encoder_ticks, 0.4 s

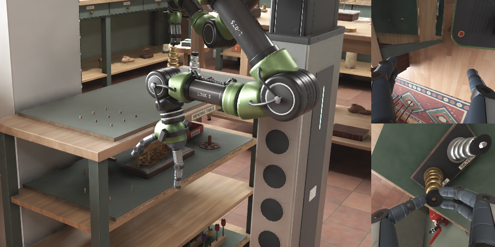R joints 28 41 75 -11 -78 -164, 661 -555 157, 0 0 -100, -70 72 0, 20, tips 0 -18 129, 12 18 131, -12 18 130. L joints -3 -51 143 0 -108 0, 176 215 -8, 39 -2 -92, -92 5 -39, 126, tips 0 75 145, 12 -74 147, -12 -74 147. Torso joints 577. Base. Camera -633 1328 565, 52 -80 -31, -83 -55 3
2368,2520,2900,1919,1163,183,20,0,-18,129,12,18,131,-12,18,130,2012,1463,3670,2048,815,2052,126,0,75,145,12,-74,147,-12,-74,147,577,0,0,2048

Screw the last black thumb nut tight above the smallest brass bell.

2367,2518,2899,1918,1166,185,5,0,-14,127,12,15,129,-12,14,128,2013,1463,3670,2048,816,2050,126,0,75,145,12,-74,147,-12,-74,147,577,0,0,2048
